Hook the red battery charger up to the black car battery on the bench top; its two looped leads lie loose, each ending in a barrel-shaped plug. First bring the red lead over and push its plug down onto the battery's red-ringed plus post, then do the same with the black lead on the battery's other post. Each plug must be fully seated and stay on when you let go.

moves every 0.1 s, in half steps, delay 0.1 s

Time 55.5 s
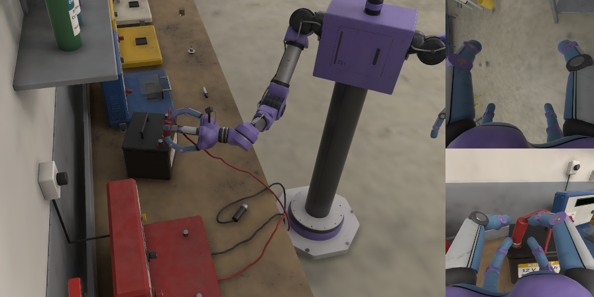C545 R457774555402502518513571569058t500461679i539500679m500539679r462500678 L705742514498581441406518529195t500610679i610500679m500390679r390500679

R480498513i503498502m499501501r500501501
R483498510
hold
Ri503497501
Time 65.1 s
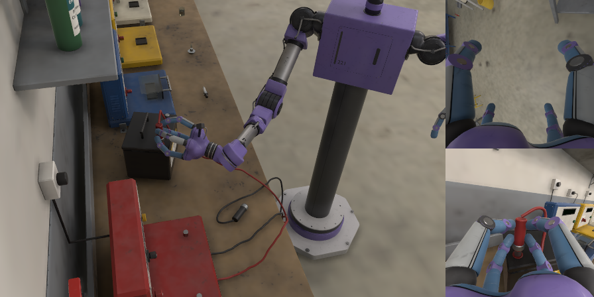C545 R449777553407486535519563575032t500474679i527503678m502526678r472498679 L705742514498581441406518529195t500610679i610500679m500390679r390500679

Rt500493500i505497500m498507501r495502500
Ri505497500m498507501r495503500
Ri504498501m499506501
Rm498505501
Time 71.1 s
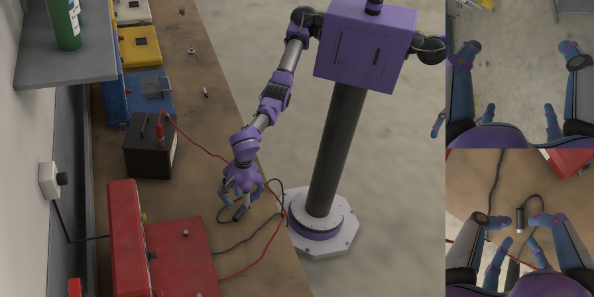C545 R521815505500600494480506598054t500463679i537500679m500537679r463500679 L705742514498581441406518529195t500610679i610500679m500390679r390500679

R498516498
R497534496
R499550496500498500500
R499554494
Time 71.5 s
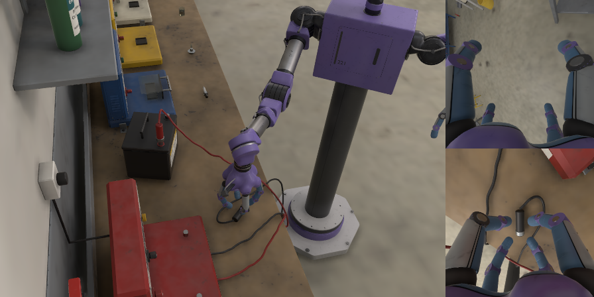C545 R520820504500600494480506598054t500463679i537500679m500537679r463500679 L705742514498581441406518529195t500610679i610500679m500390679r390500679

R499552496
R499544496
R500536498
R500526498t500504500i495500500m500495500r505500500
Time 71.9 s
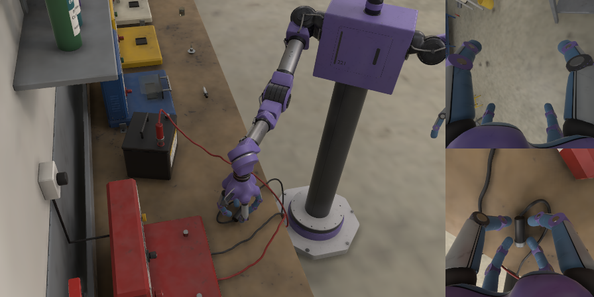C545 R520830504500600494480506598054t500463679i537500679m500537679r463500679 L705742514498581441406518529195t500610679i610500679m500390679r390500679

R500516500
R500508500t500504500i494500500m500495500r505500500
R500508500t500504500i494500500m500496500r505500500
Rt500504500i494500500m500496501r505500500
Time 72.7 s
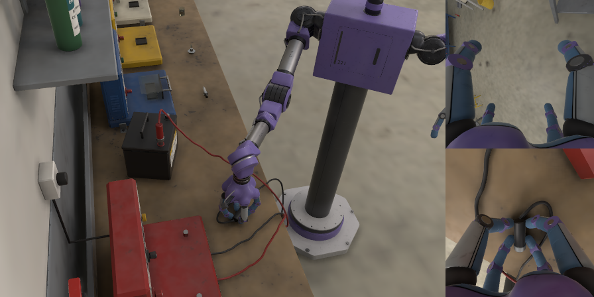C545 R520833503500600494480506598041t500470679i529500680m500531678r471500679 L705742514498581441406518529195t500610679i610500679m500390679r390500679

Rt500511495i482499491m500484493r517500492
Rr515501493
Ri488494494m498489495r513504494
Ri489492495m496490496r511506495
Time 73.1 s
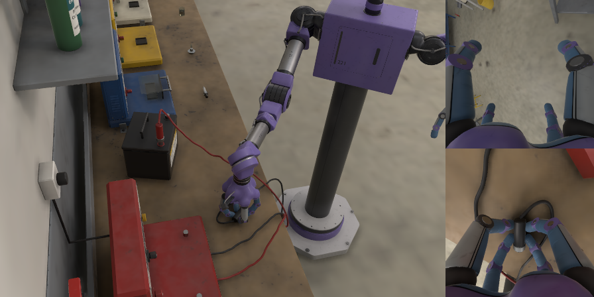C545 R521834503500600494480506598032t500473677i523504676m502525676r476496676 L705742514498581441406518529195t500610679i610500679m500390679r390500679

Ri489491495r511507495
Rr511508495
Rt500509495i489490494m495490495
R500502500
R500488500i489489494r511509494
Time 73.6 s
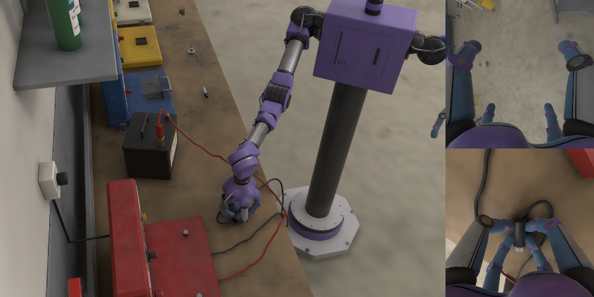C545 R521834503500600494480506598033t500473677i523504677m502525676r476497677 L705742514498581441406518529195t500610679i610500679m500390679r390500679

R498466502
R493440511i489487494m494490495r511510494
R488428520
R488440520m492490495
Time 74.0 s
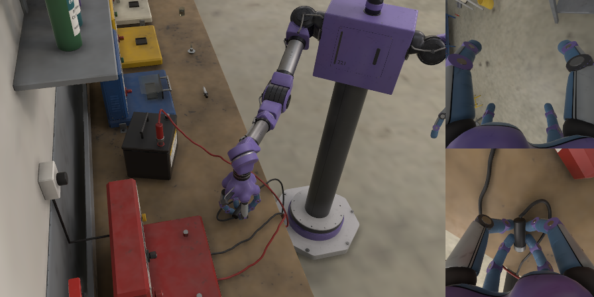C545 R520827504500600493480506598033t500473677i524503677m503525676r476498676 L705742514498581441406518529195t500610679i610500679m500390679r390500679

R490458515
R495476509r511511495
hold
R500498500m491489495
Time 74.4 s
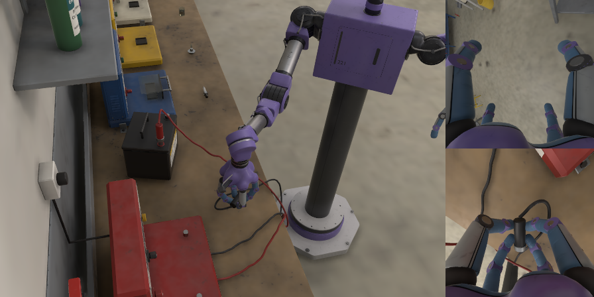C545 R518817508500600493480507598033t500473677i524503677m503525676r476498676 L705742514498581441406518529195t500610679i610500679m500390679r390500679

hold
hold
R496480503495502505500m490489494r511511494
R491458507489506510500
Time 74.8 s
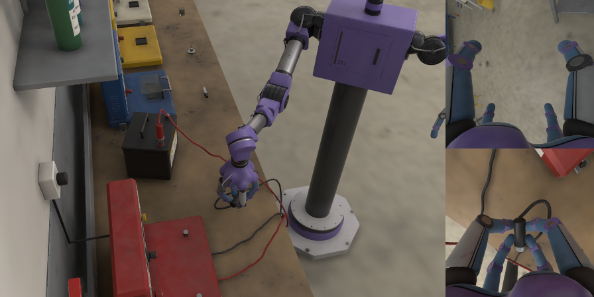C545 R518817508500600494480506598033t500473677i524503677m503526676r476498677 L705742514498581441406518529195t500610679i610500679m500390679r390500679

R485434510484510516500
R483420510479512521500m489489494
R481408513477512523500
R478406517477514523500
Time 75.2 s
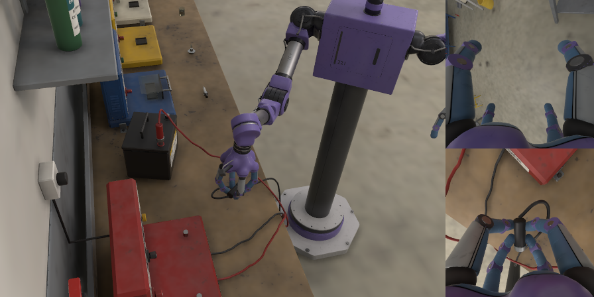C545 R515804509488598481485517597033t500473677i524503677m502526676r476498677 L705742514498581441406518529195t500610679i610500679m500390679r390500679

R477406521477514525500
R475408526477516525500
R476406531479516525500
R474408536479516527500
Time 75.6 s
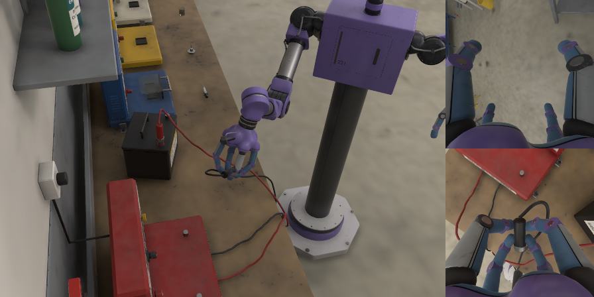C545 R509783513469589466491533594033t500473677i524503677m502526676r476498677 L705742514498581441406518529195t500610679i610500679m500390679r390500679

R473410538479518527500
R471412542479518527500
R470418546481520527500
R469426553484520528500
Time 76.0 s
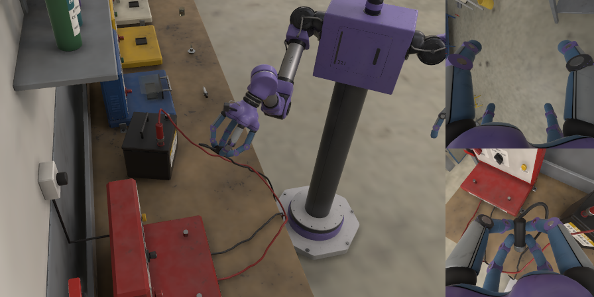C545 R503763521448574458495547588033t500473677i524503677m502526676r476498677 L705742514498581441406518529195t500610679i610500679m500390679r390500679

R468438561484520528500
R465450567484520528500
R462462576486522530500
R462474580488522530500
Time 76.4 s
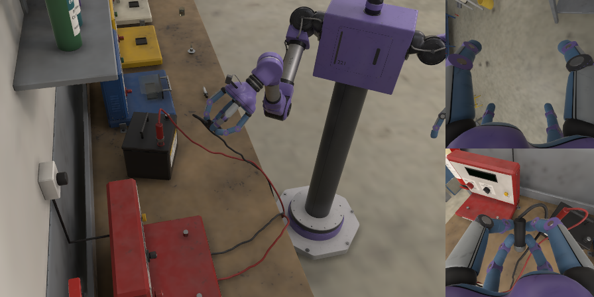C545 R495749535429556458497558582033t500473677i524503677m502526676r476498677 L705742514498581441406518529195t500610679i610500679m500390679r390500679

R461486588490524530500
R458494592490524528500
R456502595490524528500
R454510595492524527500
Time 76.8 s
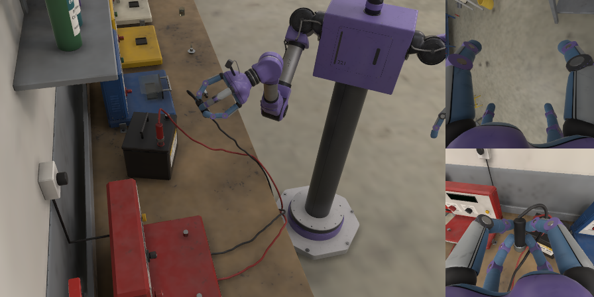C545 R485744553413536467498565576033t500473677i524503677m502526676r475498677 L705742514497581441406518529195t500610679i610500679m500390679r390500679

R450518593494522527500t500509496i486497493m498488494r513502493
R447524588493520525500
R442536580493518523500
R437548571495516521500
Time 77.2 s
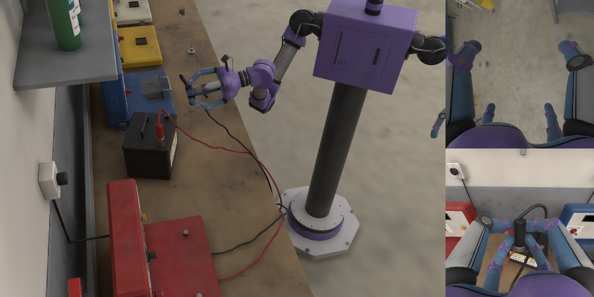C545 R474747574403516480496569572032t500474677i523505676m502526676r476497676 L705742514497581441406518529195t500610679i610500679m500390679r390500679

R434558563496514519500
R432562553498512516500
R439566542498508512500
R450566531497506508500
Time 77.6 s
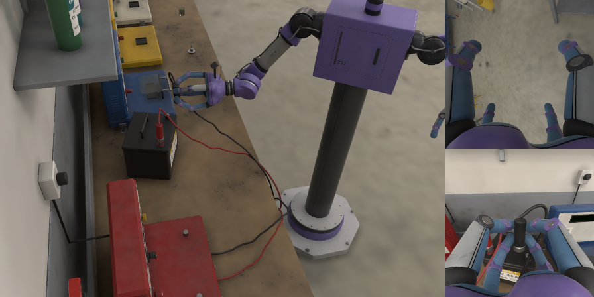C545 R460758587401501489493571570032t500474677i523506676m502525676r476496676 L705742514497581441406518529195t500610679i610500679m500390679r390500679

R468556516
R482540504
R492522501
hold
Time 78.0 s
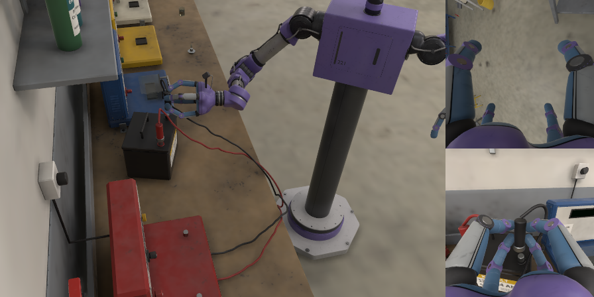C545 R452770592400497492492572569031t500474677i523506676m502525676r476496676 L705742514498581441406518529195t500610679i610500679m500390679r390500679

hold
R500500498
hold
hold
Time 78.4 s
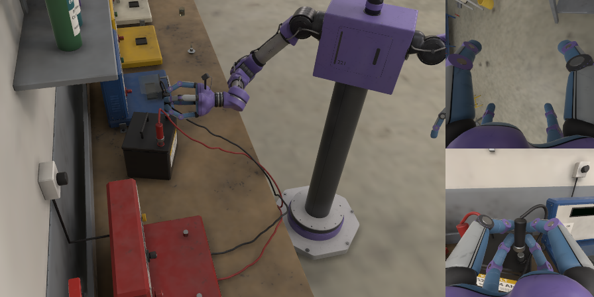C545 R452771591400497492492572569031t500474677i523506676m502525676r476496676 L705742514498581441406518529195t500610679i610500679m500390679r390500679

R498508502504500501500
R496516503508500503500
R496520501508500503500
R496518501508500503500
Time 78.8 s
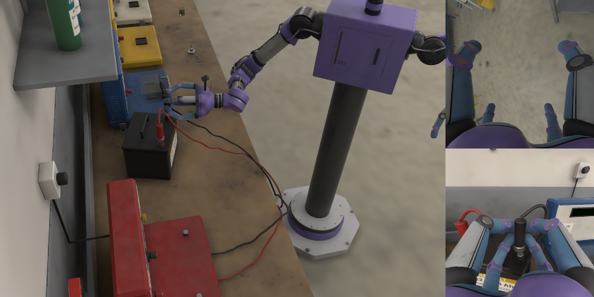C545 R451773592400497492492570571031t500474677i523506676m502525676r476496676 L705742514498581441406518529195t500610679i610500679m500390679r390500679

R498514500
R500512500
R500512500
R500512500
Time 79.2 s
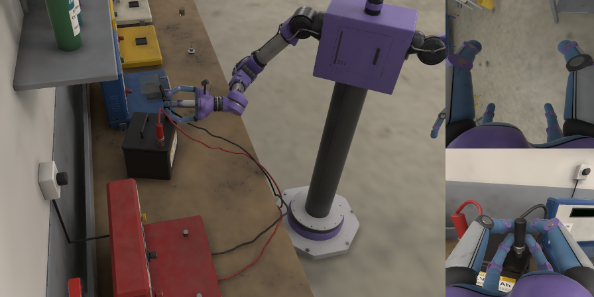C545 R451776592400496492491567574031t500474677i523506676m502525676r476496676 L705742514498581441406518529195t500610679i610500679m500390679r390500679

R500510500
R500512500
hold
hold
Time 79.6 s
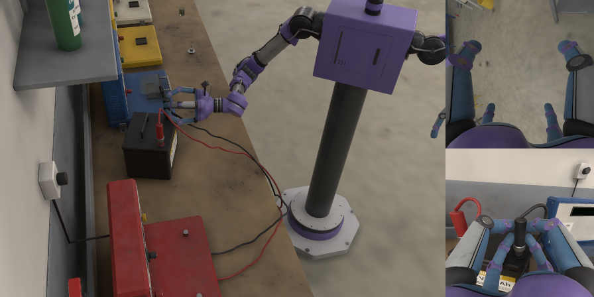C545 R451778592400495492491567573030t500475677i524505677m504524676r477495675 L705742514498581441406518529195t500610679i610500679m500390679r390500679

hold
hold
R502500500
R502494500
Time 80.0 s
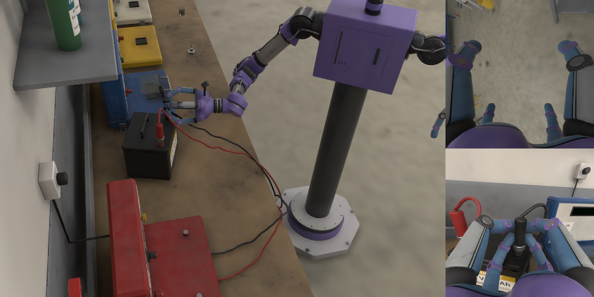C545 R451778592400495492491567573030t500475677i524505677m504524676r478495675 L705742514498581441406518529195t500610679i610500679m500390679r390500679

R502492498
R502490498
hold
hold
